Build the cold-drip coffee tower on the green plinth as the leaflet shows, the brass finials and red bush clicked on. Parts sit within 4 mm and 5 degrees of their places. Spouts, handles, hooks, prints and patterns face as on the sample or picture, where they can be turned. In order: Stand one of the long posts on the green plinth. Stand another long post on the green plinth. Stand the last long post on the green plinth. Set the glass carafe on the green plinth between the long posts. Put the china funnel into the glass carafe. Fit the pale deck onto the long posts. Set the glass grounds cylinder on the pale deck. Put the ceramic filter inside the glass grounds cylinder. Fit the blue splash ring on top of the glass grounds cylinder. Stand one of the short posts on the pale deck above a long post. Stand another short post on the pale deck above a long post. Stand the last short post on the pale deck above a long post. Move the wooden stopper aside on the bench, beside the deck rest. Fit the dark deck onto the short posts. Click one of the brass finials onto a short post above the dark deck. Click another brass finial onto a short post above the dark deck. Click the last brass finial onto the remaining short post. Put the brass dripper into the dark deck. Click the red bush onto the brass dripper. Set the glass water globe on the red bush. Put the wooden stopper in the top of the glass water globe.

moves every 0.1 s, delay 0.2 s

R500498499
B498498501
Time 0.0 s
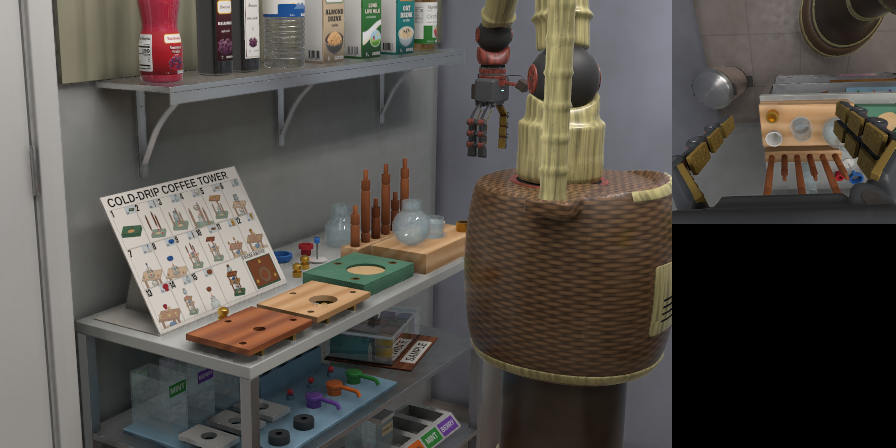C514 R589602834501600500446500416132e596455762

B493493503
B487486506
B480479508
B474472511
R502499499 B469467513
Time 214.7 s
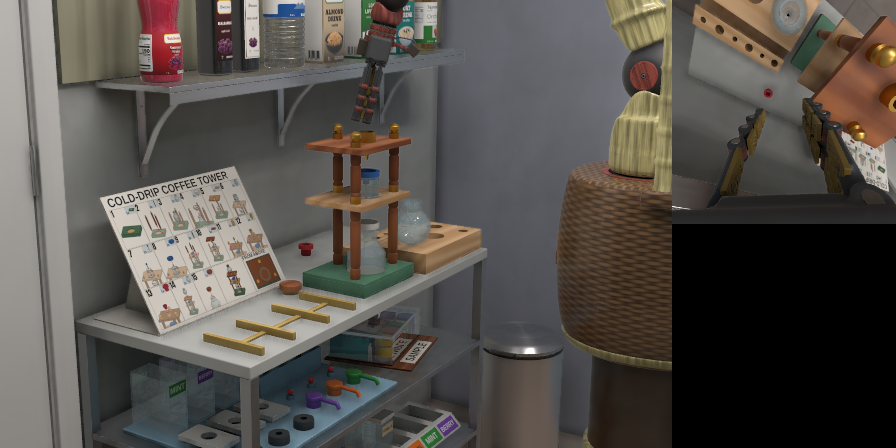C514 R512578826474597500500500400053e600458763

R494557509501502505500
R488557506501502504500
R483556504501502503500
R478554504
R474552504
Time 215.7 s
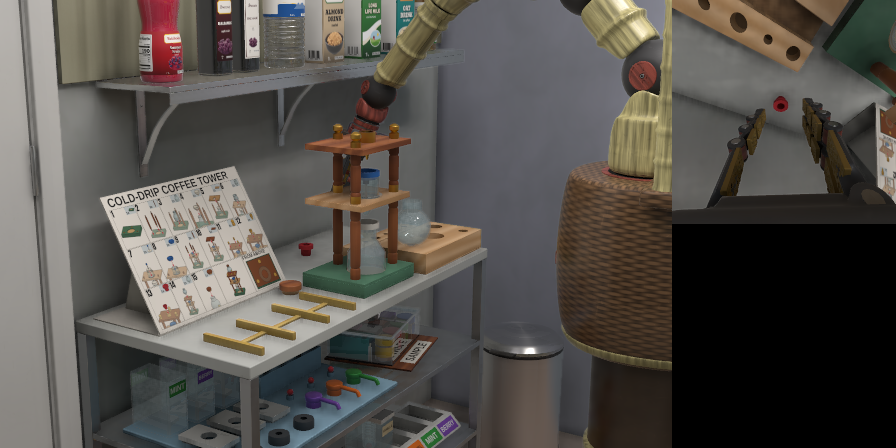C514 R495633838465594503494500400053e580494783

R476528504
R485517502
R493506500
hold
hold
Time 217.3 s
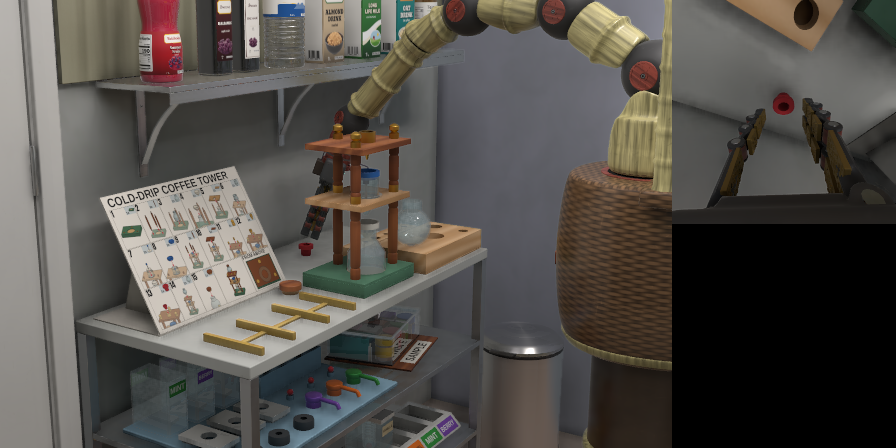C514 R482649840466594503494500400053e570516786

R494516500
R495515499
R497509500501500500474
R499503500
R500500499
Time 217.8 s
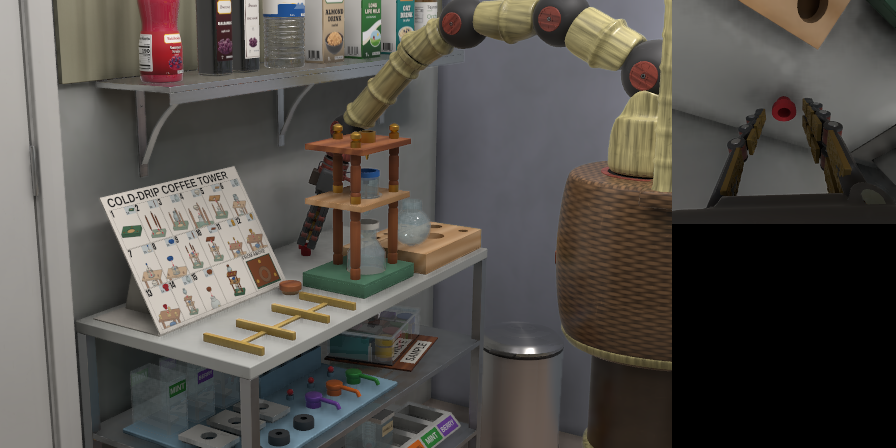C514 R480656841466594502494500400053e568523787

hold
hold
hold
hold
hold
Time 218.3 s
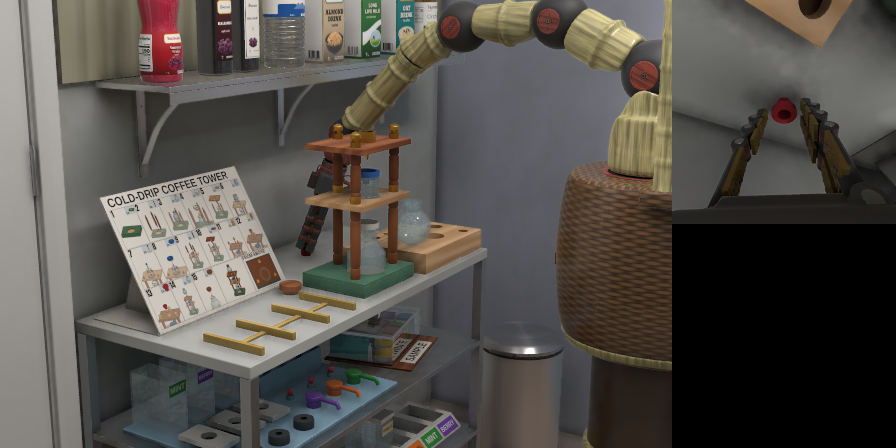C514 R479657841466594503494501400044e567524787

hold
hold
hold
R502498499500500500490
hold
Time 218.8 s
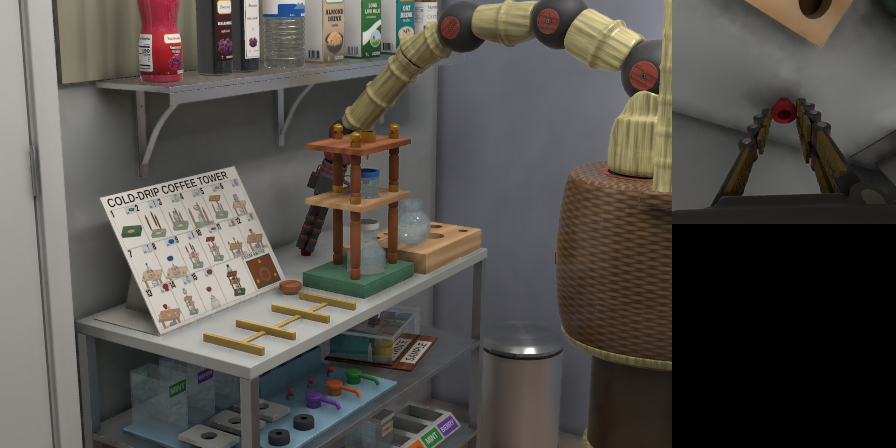C514 R479657841466594503494501400035e567525787

hold
hold
hold
hold
hold
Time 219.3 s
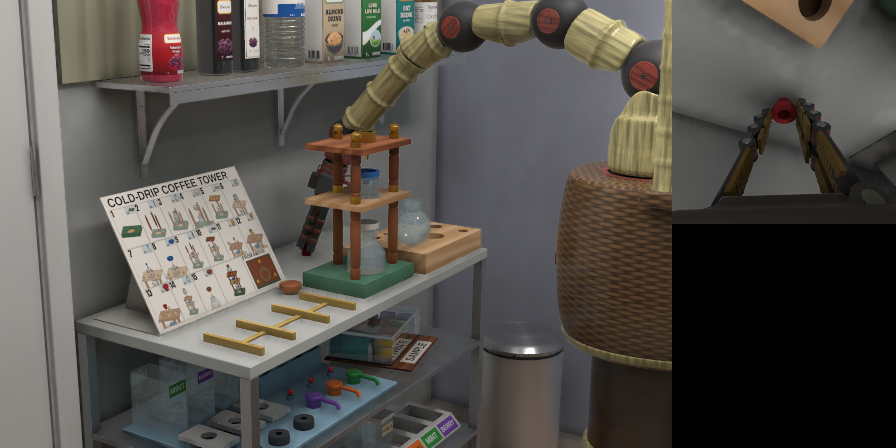C514 R479657841466594503494501400034e567524787

R501491499
R503482499
R509468497500501501500
R518459493500501502500
R527453490500501502500
R534453488500502502500
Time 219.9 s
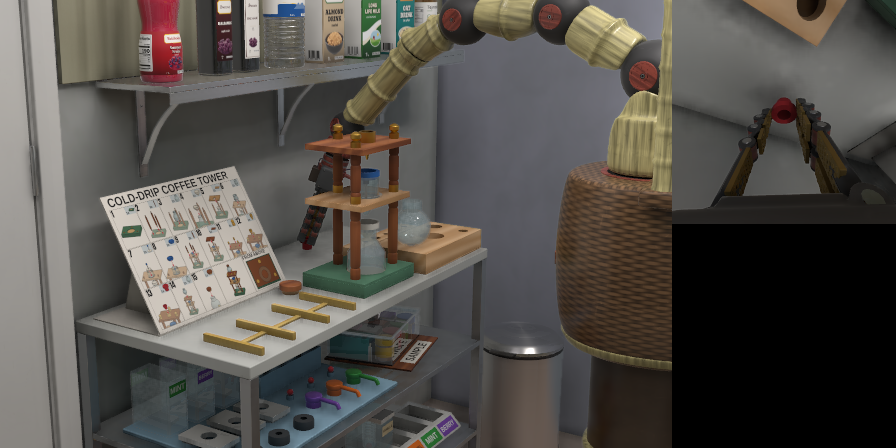C514 R480651840466594503493501400034e569518786

R538455488499502502500
R538455489499502501500
R536453491499502499500
R533451492499502498500
R531449492499502498500
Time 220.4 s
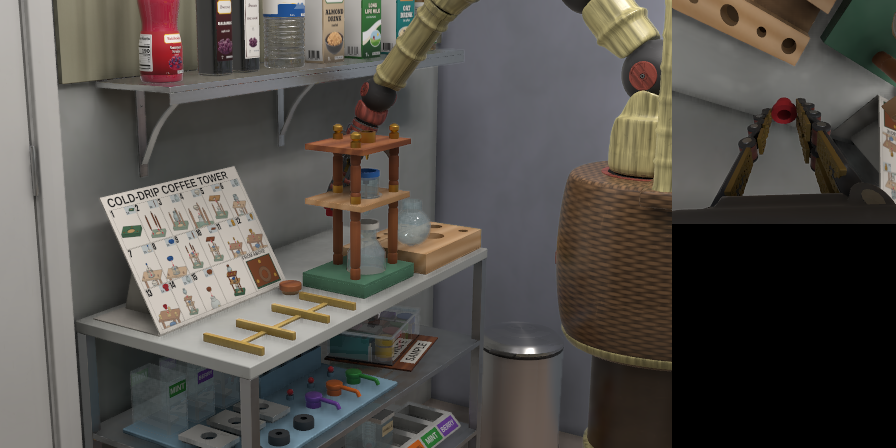C514 R497628836461592505490501401034e582491781

R529448492499502497500
R526446491
R523445487
R520446482499500498500
R518448476500499498500
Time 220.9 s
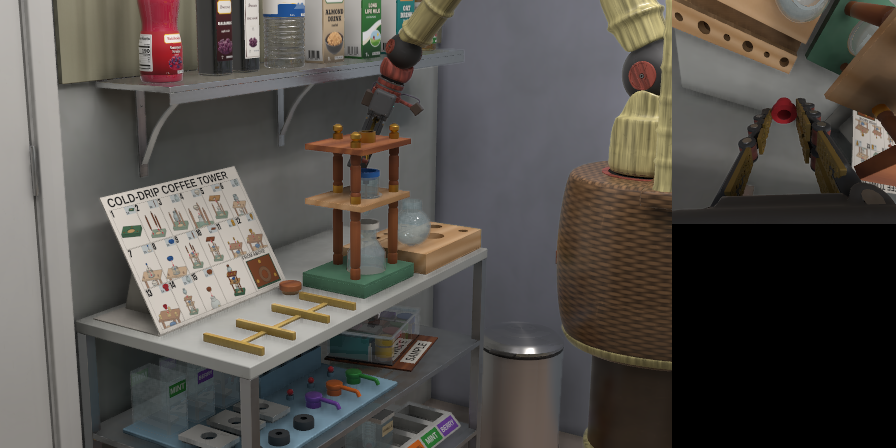C514 R512603832464593506486501401034e596470772

R514451469
R509454462499498499500
R503460455499498499500
R498467451499497499500
R494476446499497499500
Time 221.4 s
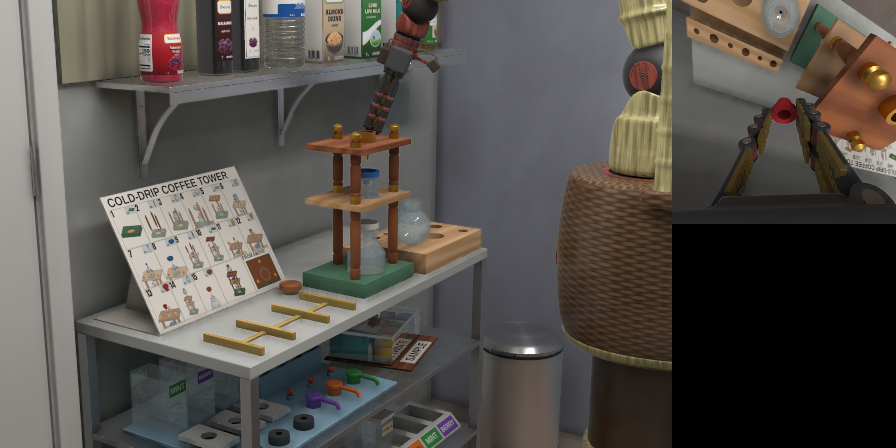C514 R520578819465594506487501401034e609453757

R491483445499497499500
R490492446499497499500
R491498451
R494502464499498499500
R497503478
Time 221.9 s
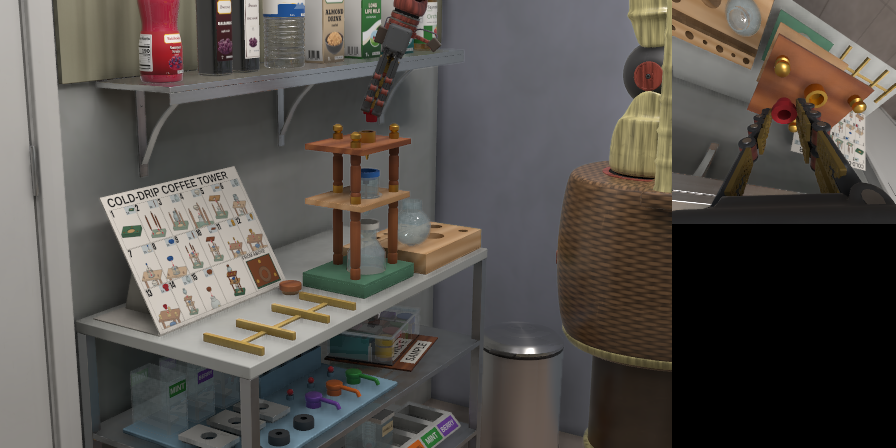C514 R516567793466594504492501400034e615445742

R499502490
hold
hold
hold
hold
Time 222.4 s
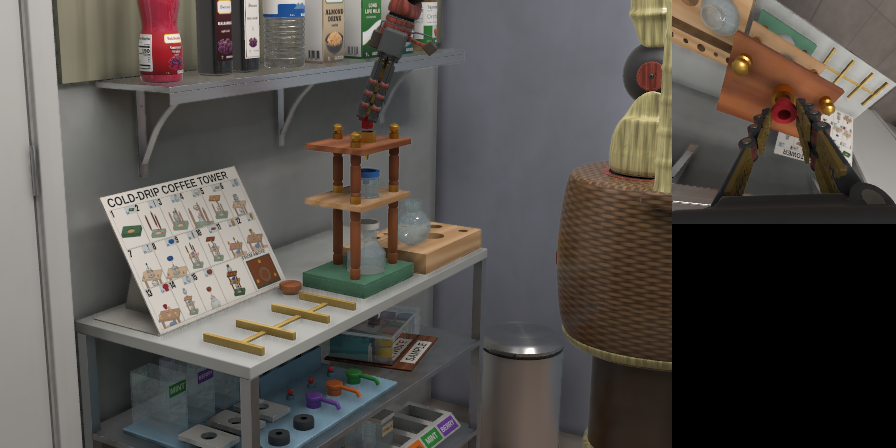C514 R514569782467595503494501400034e615445739

hold
R502498501
R502499502
hold
hold
R501498500
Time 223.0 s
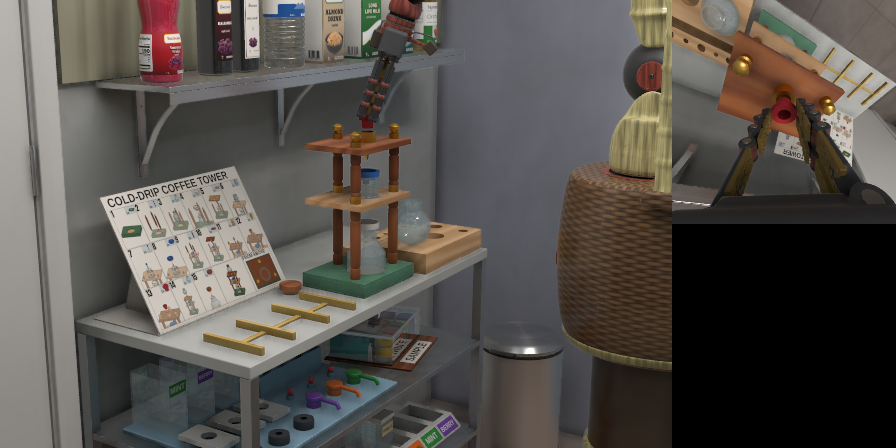C514 R514569782467594503494501400034e615445739

hold
R501500500501500500500
R501502500
R501504500
R502505501
R502506501
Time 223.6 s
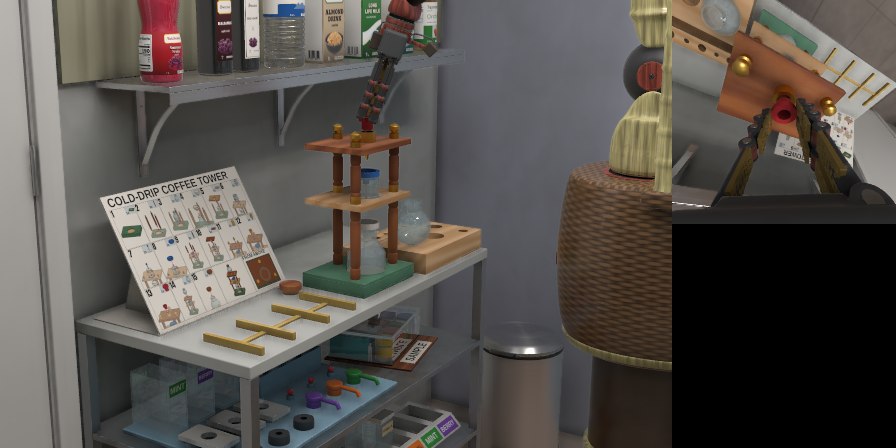C514 R514570782467595503494501400034e615445739

R502507501
R501507500
R501507500
R501505500
R502503500
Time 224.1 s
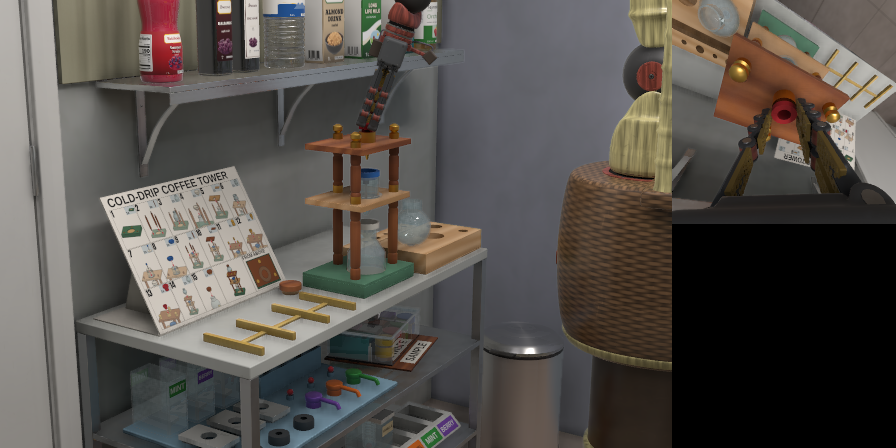C514 R514574782468595503494501400034e613446740

hold
hold
R503505500500500499500
R503510500
R504515499500500498500
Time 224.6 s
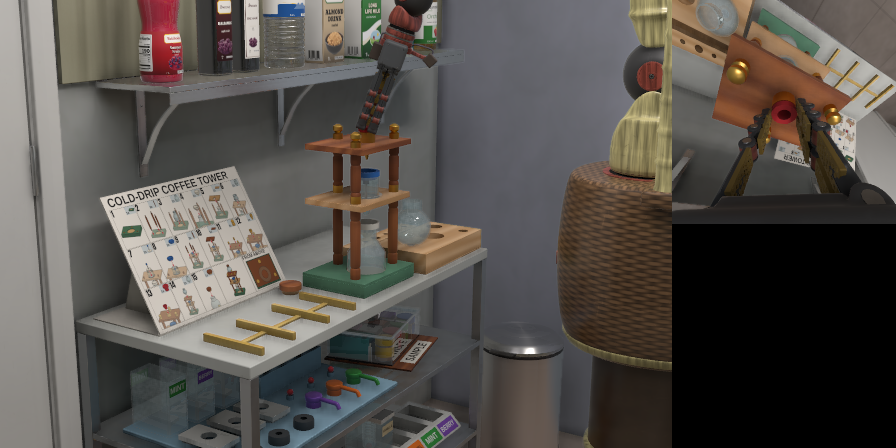C514 R514575782467594504493502400034e612447740

R504518499
hold
R504519499
hold
hold
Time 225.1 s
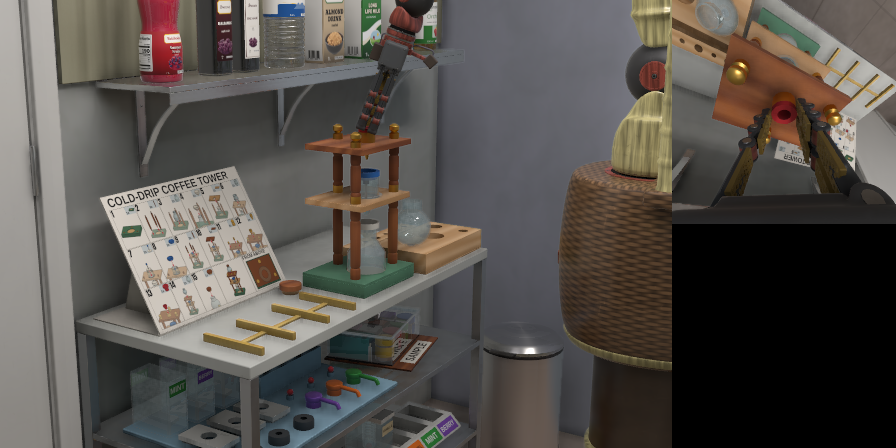C514 R514575782466594504493502400034e611447740

R504513499
R503508499500500498500
R503500499
R502493499500500499500
R502492499
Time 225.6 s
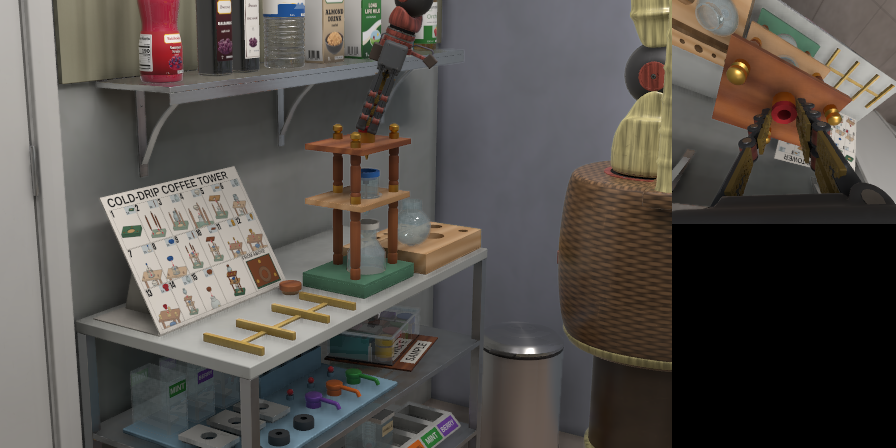C514 R514575782467594504493502400034e612447740

hold
hold
R503496500
hold
hold
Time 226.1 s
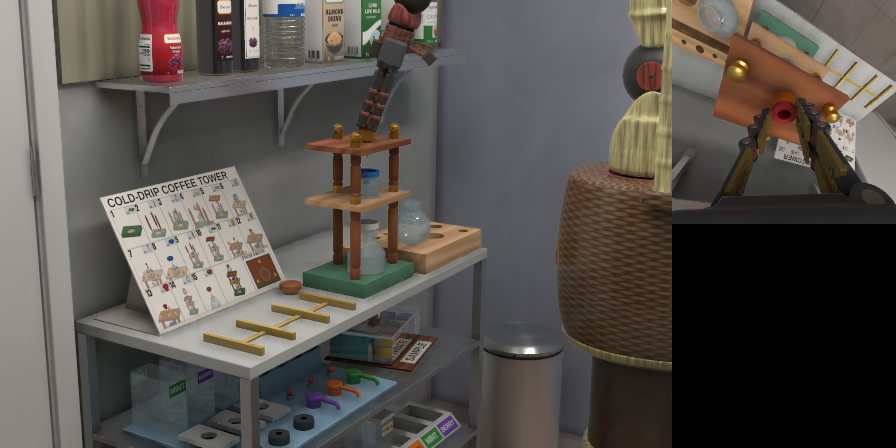C514 R514574782467594504493502400034e613446739

R501498501
R501499501
R502502501
R502504500500500500519
R502503500
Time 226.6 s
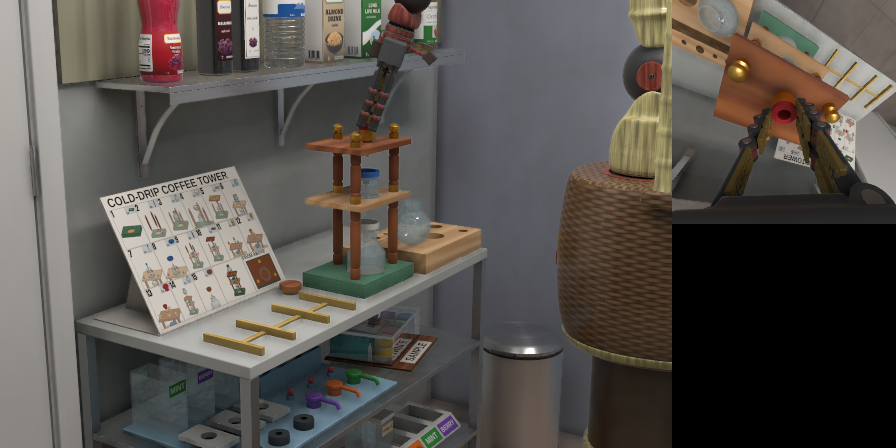C514 R514574782468595504493502400034e613446739

hold
hold
hold
hold
hold
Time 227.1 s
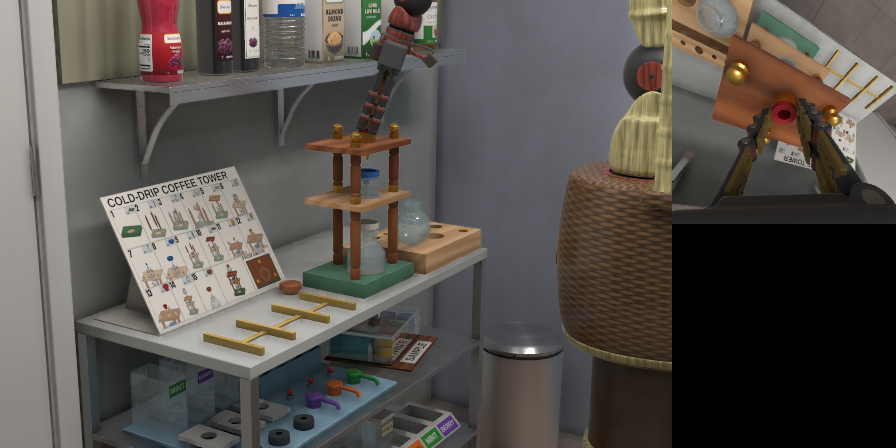C514 R514575782468595504493502400038e612447740

hold
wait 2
R503492500
R508485501
R518481505
R531483510500501501500
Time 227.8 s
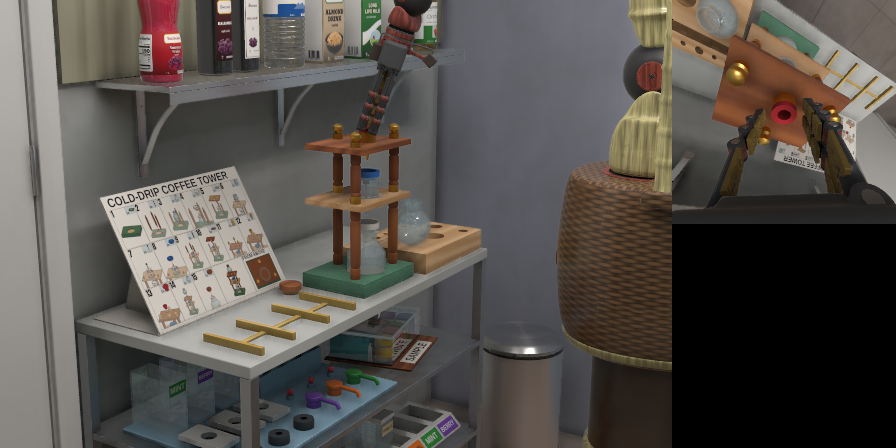C514 R514575782468595504493502400053e613447740

R543492516500502500500
R550504520499503500510
R550519520499503499500
R546530519500503498500
R537539520500503497500
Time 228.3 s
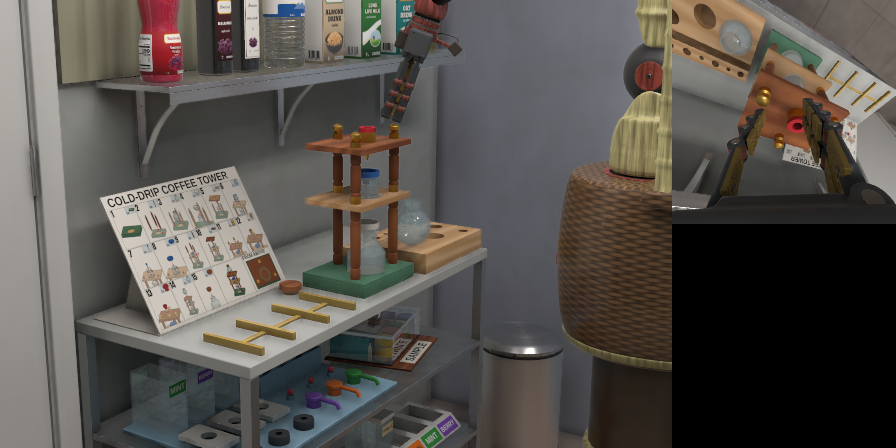C514 R530570787467594504491501400053e624443737

R529543523500504497500
R519545529500504497500
R511545535500504497500
R502545537500505498500
R496546534500505498500
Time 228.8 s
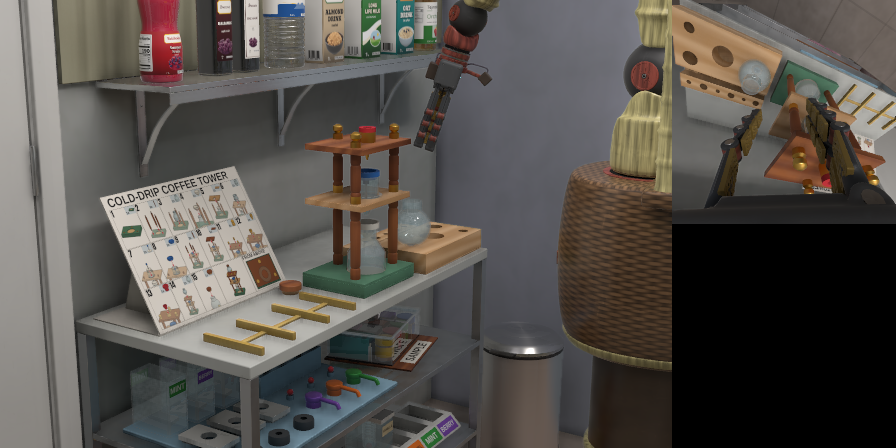C514 R547589799471595505486500401063e622448746

R491544530501504499500
R490541524501504499500
R492529517501503499500
R494518510
R497507505501501500500
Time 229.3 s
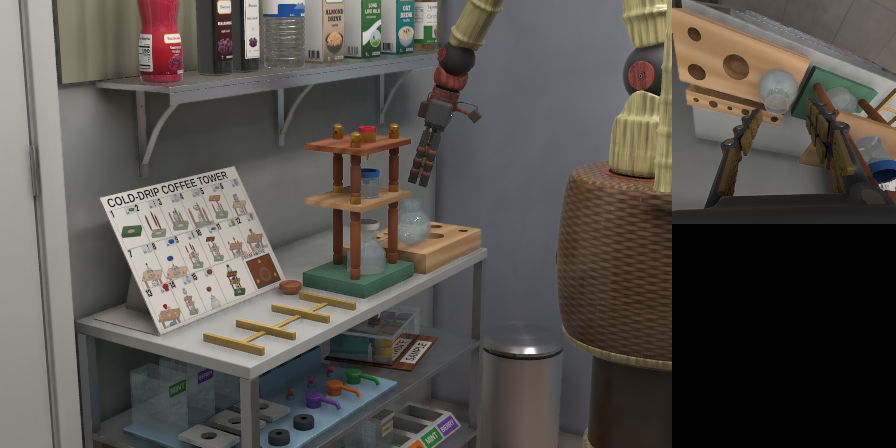C514 R545613816474596506478500402063e608462765

hold
hold
hold
hold
hold
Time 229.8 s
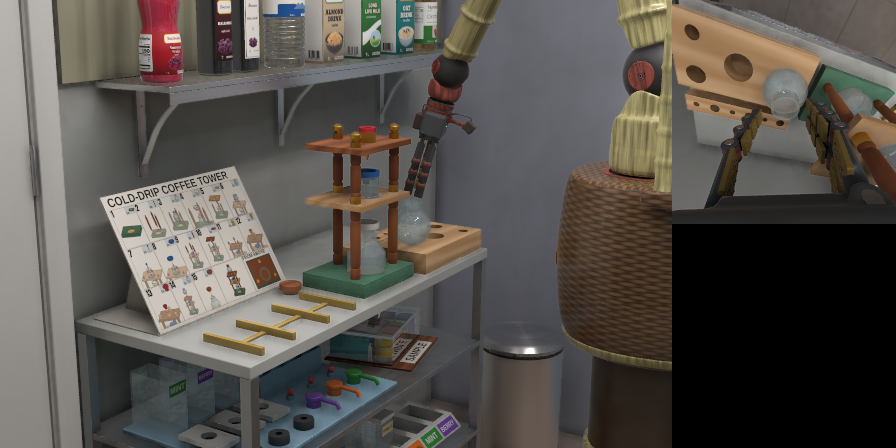C514 R544618819475597507476500403063e605466768

R500498499
R499499498
hold
hold
hold
R501502500
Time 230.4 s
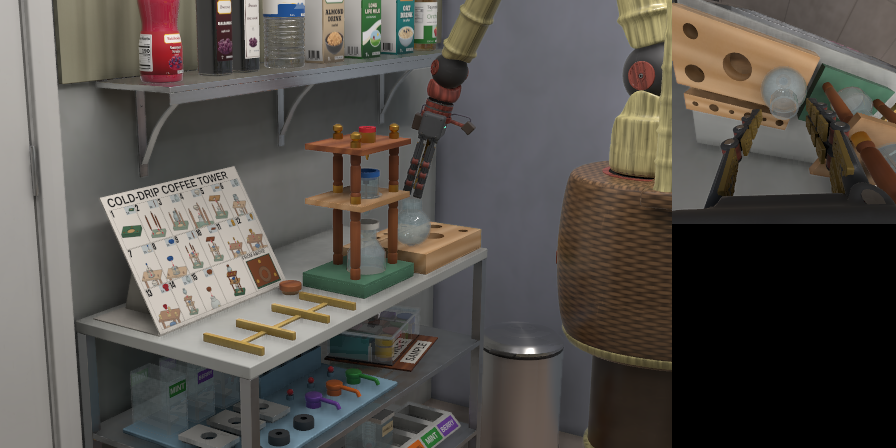C514 R543618818475597507476501403063e604466768

R500506500
R498514500
R495518501
R496517500
R497510500500500501473
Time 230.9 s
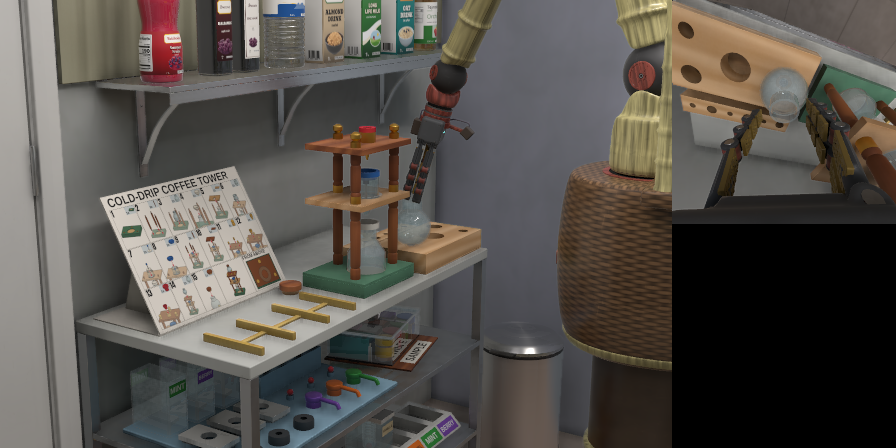C514 R543622819475597506476500403063e603469769

R500504499
R501501499
hold
hold
hold
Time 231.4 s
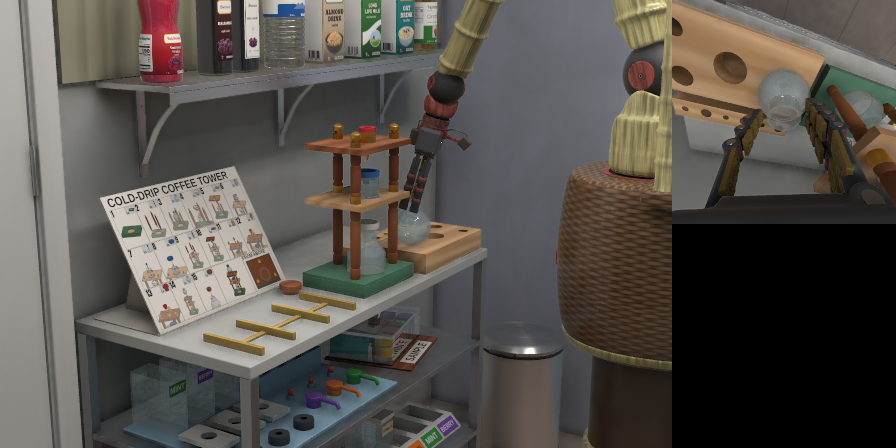C514 R541627819474596506476500403058e601473772

hold
hold
hold
R501493499
R501485499
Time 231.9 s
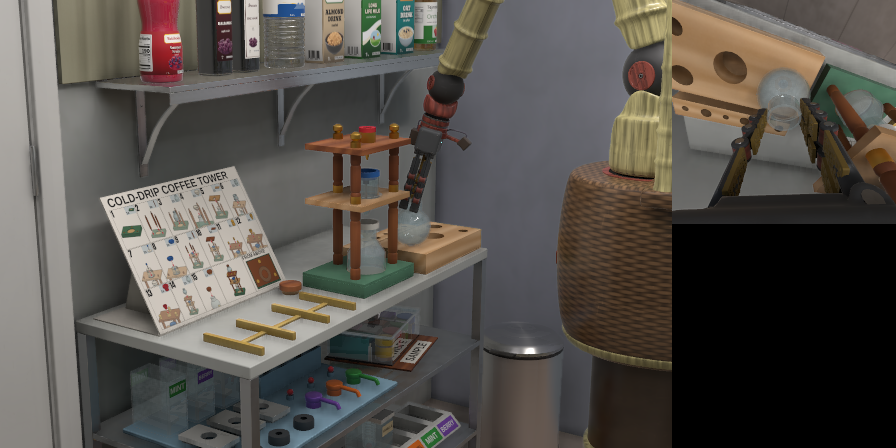C514 R541627819474596506476500403046e601473772

R501474500
R501466499
R498456500
R495448500
R492444502
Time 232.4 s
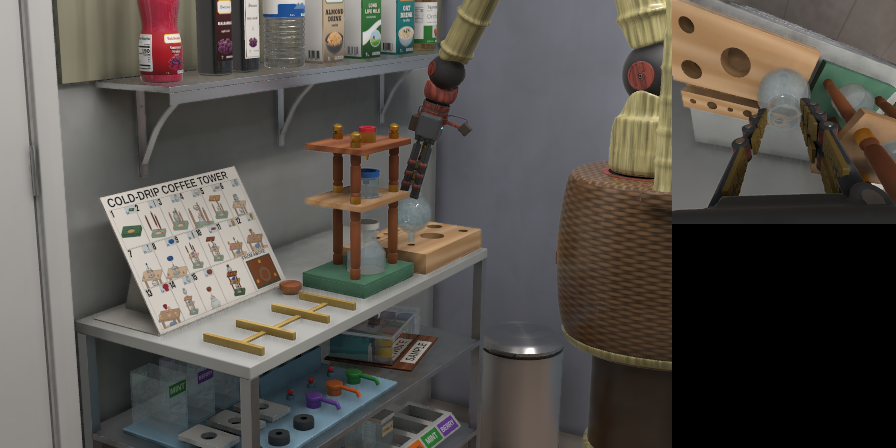C514 R541617819474596507476500403046e604467769

R491443501500501500500
R491443500
R492443498500501501500
R493443495500500502500
R493443492501500502500
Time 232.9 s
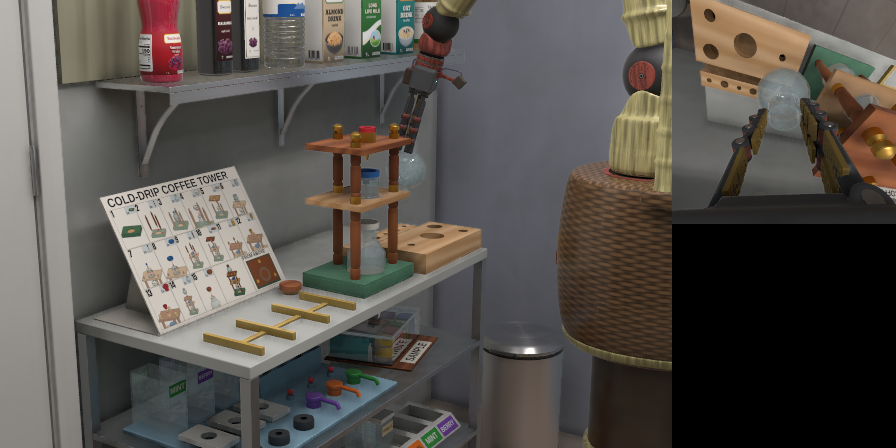C514 R537589820475596507475500403046e611455759

R492444488
R490445485500500501500
R488447481500499501500
R485450476
R482456470
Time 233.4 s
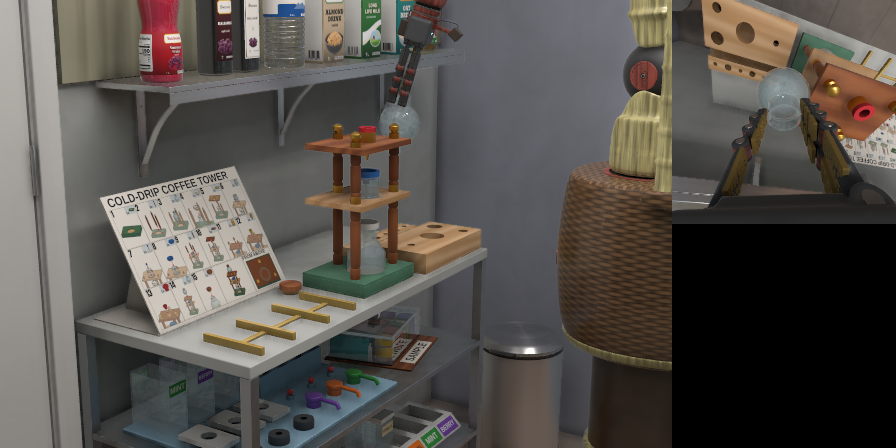C514 R533562815472596508475501403046e620445748

R479462465
R477471459499499499500
R475479456
R476489456499500499500
R479497460499500499500
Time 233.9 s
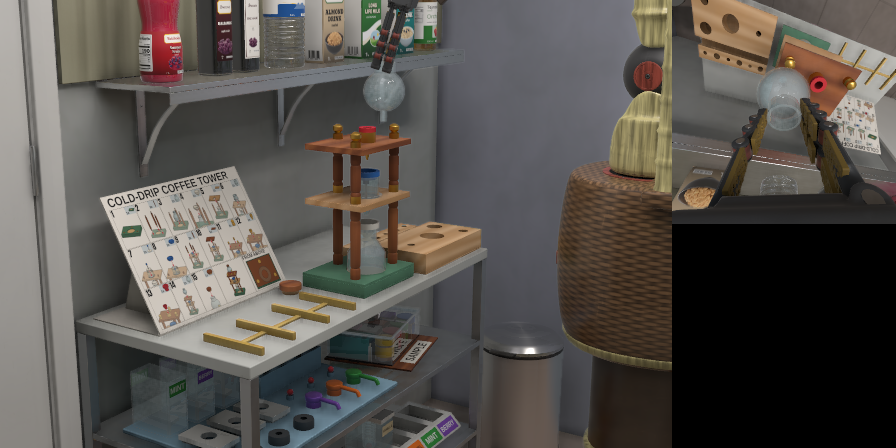C514 R522543797473596508476501403046e624441738

R486501470
R492501482
R498500493499500500500
hold
hold
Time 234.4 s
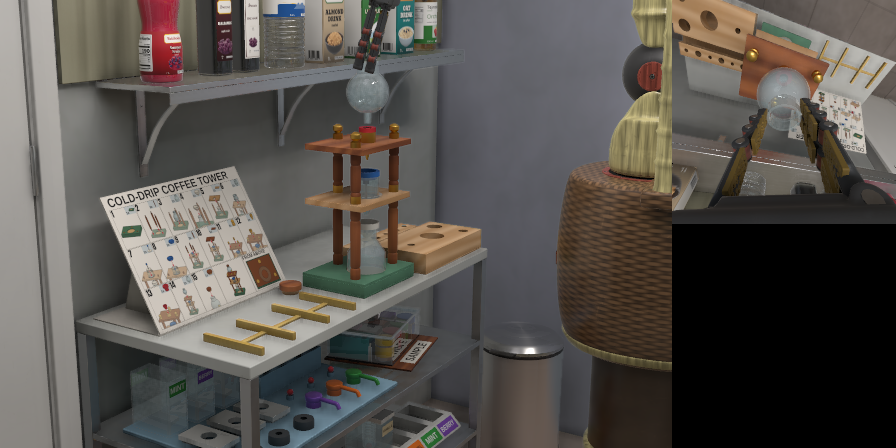C514 R513543782475596507476501403046e621440734

hold
hold
hold
hold
R503498501
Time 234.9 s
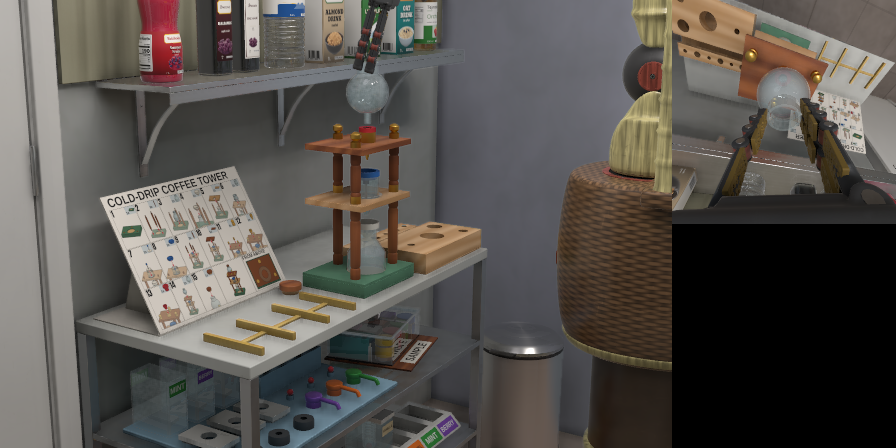C514 R513543782475597507476501403046e621441734

hold
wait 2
R501499501
R500501502500500499500
R500503502
R501505501
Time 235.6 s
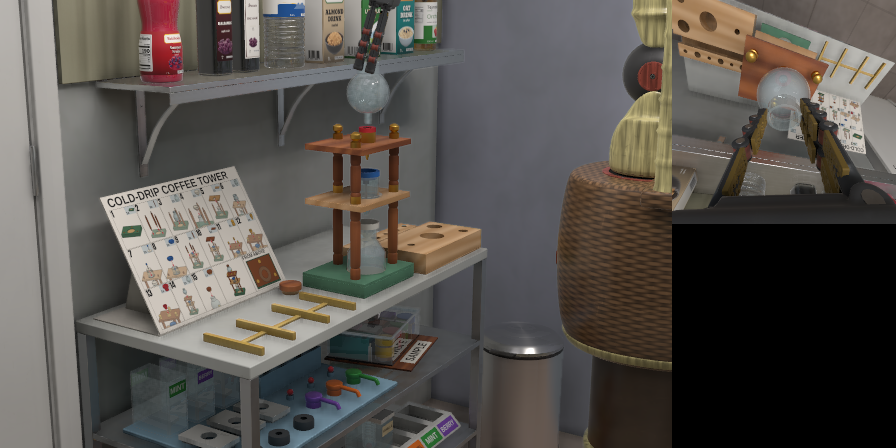C514 R513543782475597507476501403046e621441734

R502507500
R503508500
R502505500
hold
hold
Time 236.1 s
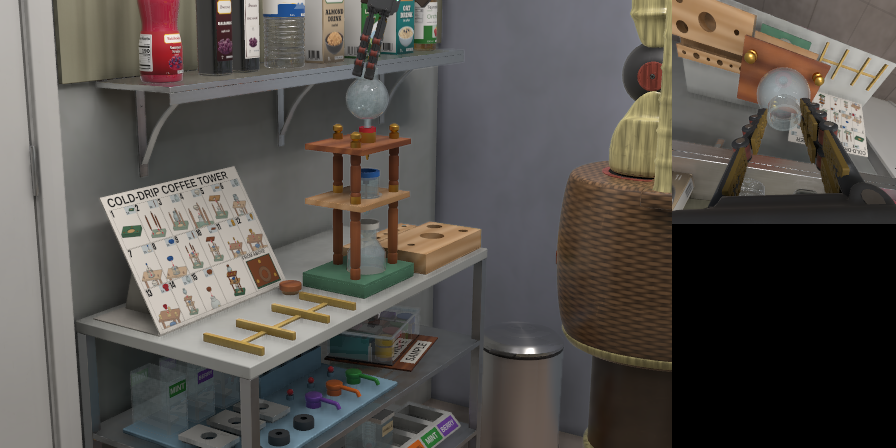C514 R513547782476597507476501403046e619441735

hold
R502502501
R502505501
R502509501
R502510500
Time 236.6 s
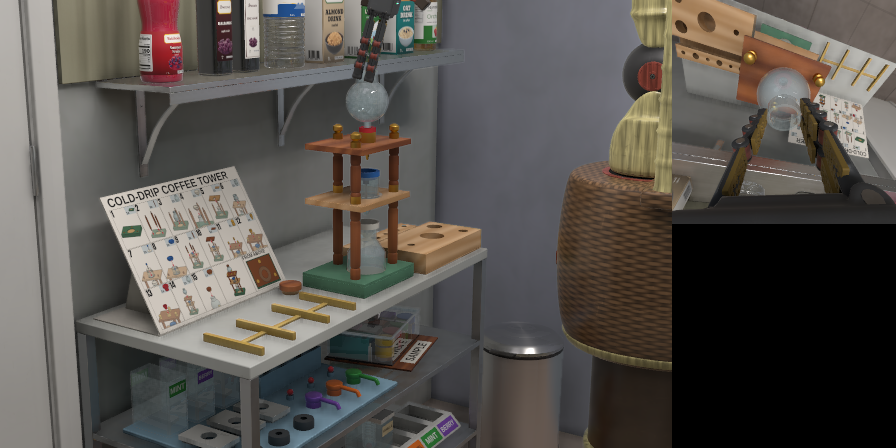C514 R513548782476597507476501403046e619442735

R503509500
R503507500
R503507500499500499500
hold
R502504500
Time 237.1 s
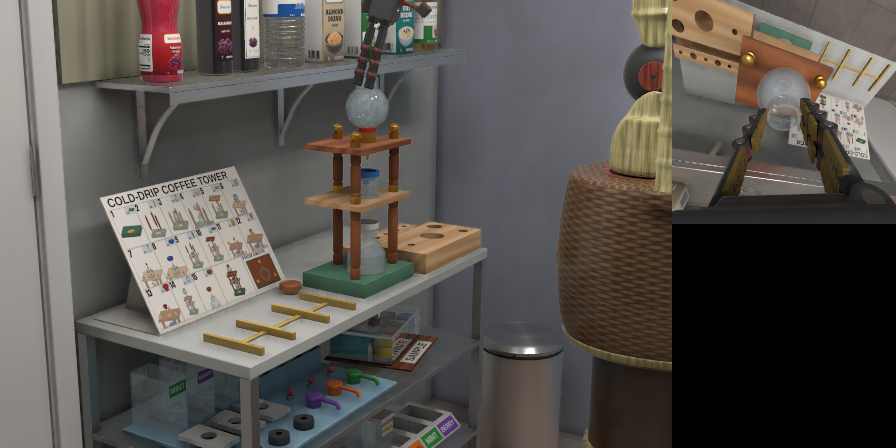C514 R513551782475596507476501403046e618442735

R502501500
R502500500
R502500500500500499500
hold
hold
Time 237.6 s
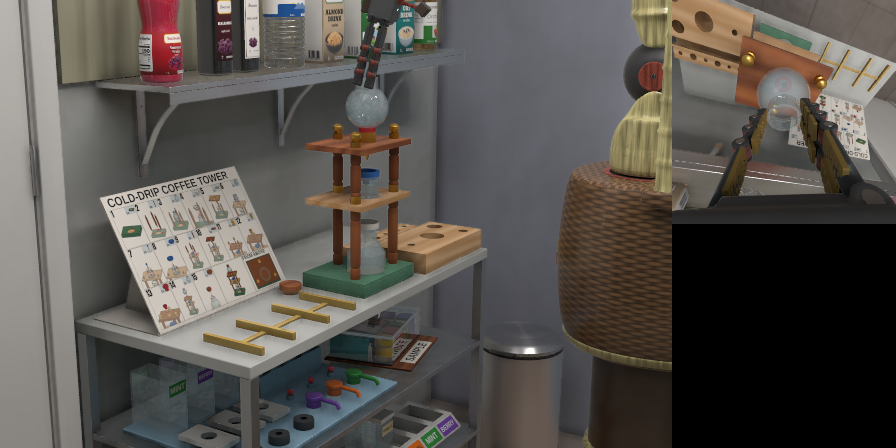C514 R513551782476597506476500403046e618442736

R503499500500500500517
hold
hold
hold
hold
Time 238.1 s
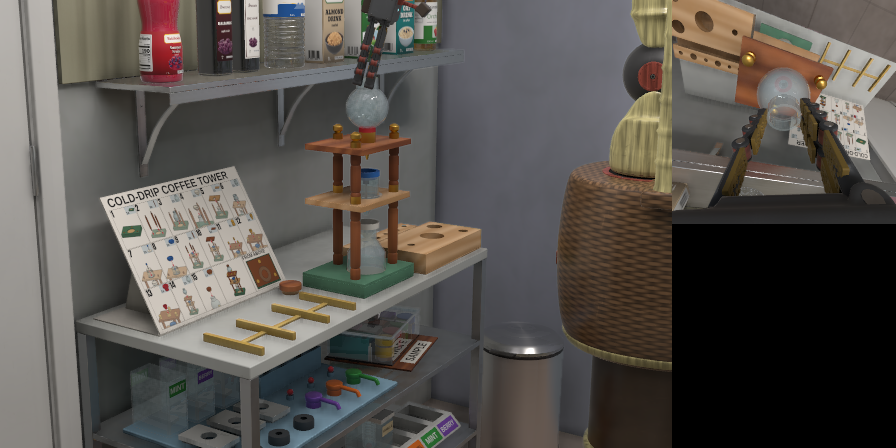C514 R513551782475597507476501403046e618442735

hold
hold
hold
hold
R503491500
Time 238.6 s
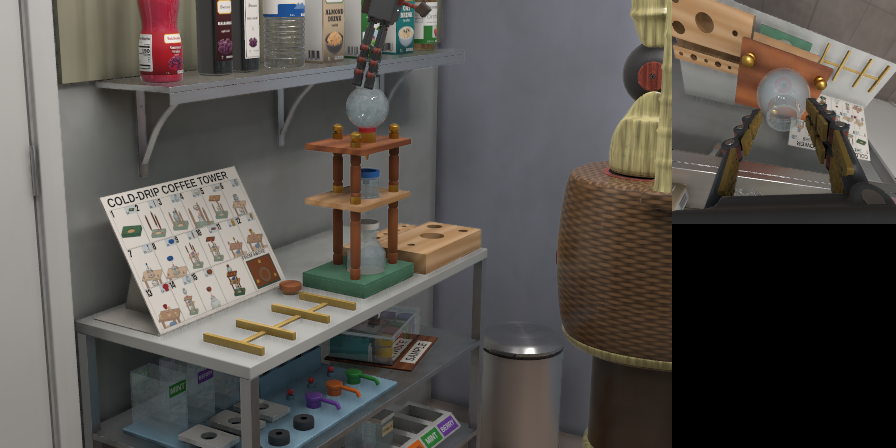C514 R513551782476597507476501403063e618442735

R504484498
R500477493500502500500
R494477485500503500500
R481484474500506500500
R470495465500509500500
R463509461500511500500
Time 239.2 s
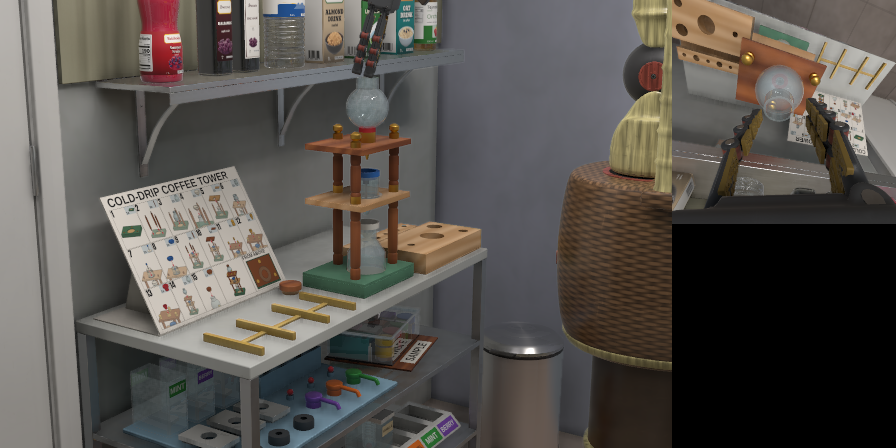C514 R513544779476597507474501404063e620441733

R463519464500512501503
R468531470500512501500
R473538476500512501500
R478546482499512501500
R480550487499512501500
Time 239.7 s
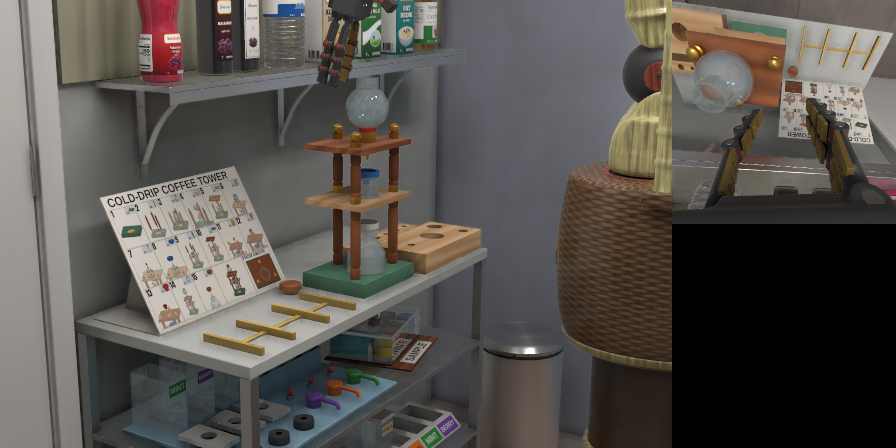C514 R495550761478597512456501410064e607445730

R483553492500511501500
R485554496500511501500
R488555498500512501500
R488555499500512502500
R490556501500513501500
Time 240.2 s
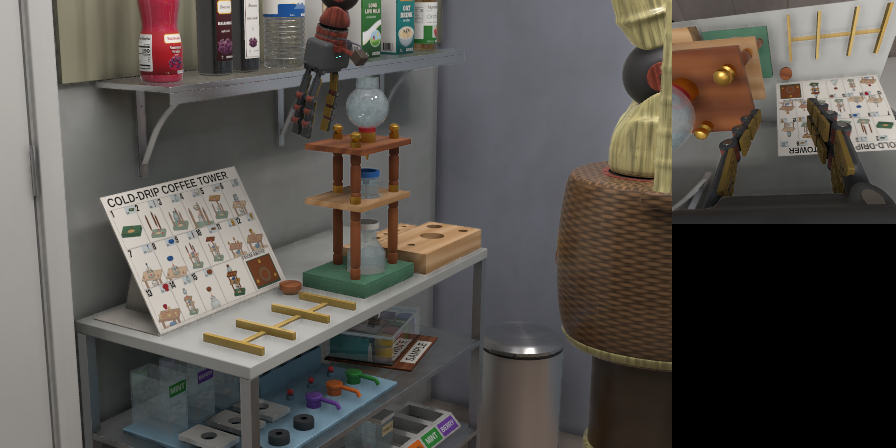C514 R484576755481597517439501421066e589456729

R490556503500513501500
R491557505500513501500
R492557506500513501500
R494556507500514501500
R495556508500514501500
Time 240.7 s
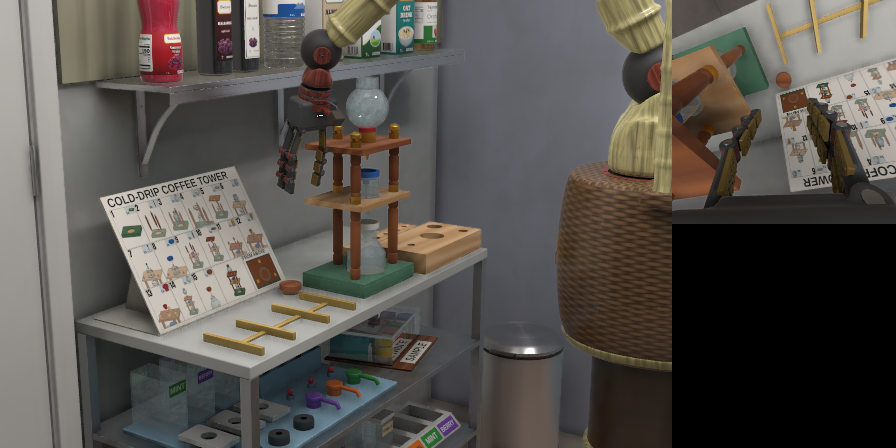C514 R477605755484597521422501437066e572473730

R495556509500514501500
R496556510500514501500
R496553510500514501500
R497548509500512501500
R499535507500509501500
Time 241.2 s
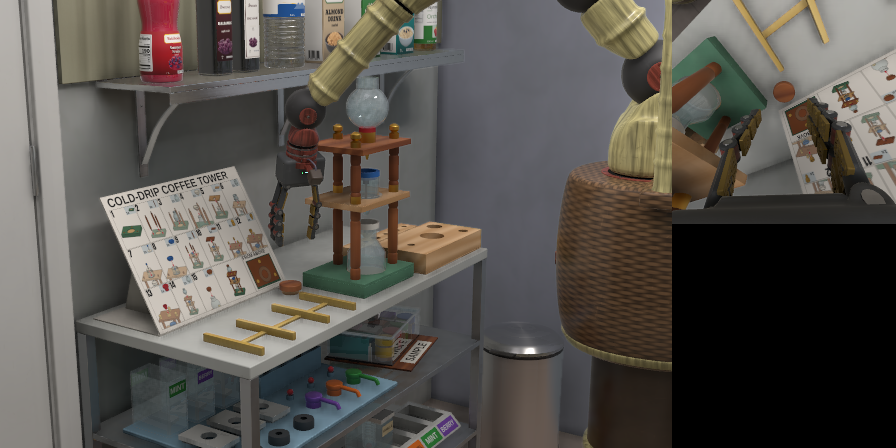C514 R473634758490597524409501458066e558494732

R500522505500506501500
R501508503
hold
hold
hold
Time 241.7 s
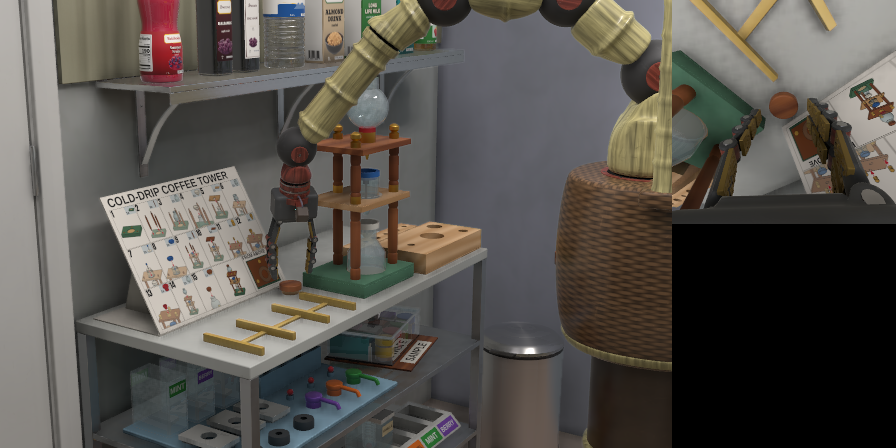C514 R472651760493597525404500472066e552508733

R500502501
R500506502
R500513504501500501500
R499516506
R500515505
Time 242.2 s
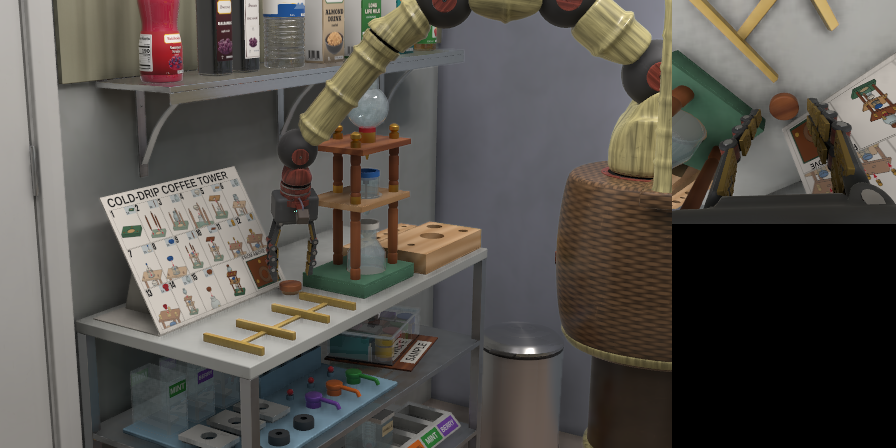C514 R472652761493597525404500472066e551510734

R500510504500500500473
hold
R502501501
hold
hold
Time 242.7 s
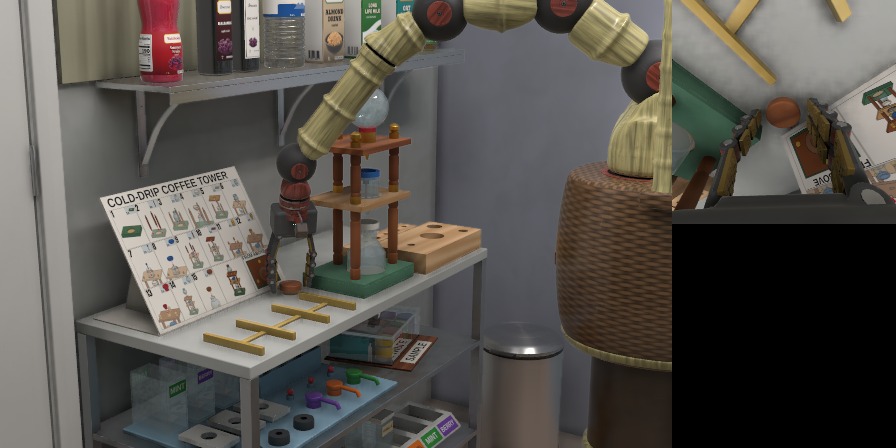C514 R471659763493596526404500472066e550516735

hold
hold
hold
hold
R501491500
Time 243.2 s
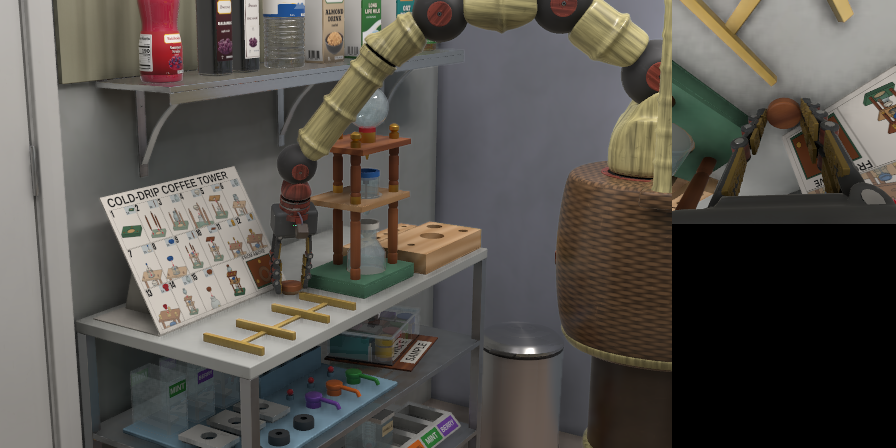C514 R471659763492596526404500472047e550516735

R501483500
R502468500
R504458499
R504447498500500500490
R506444496
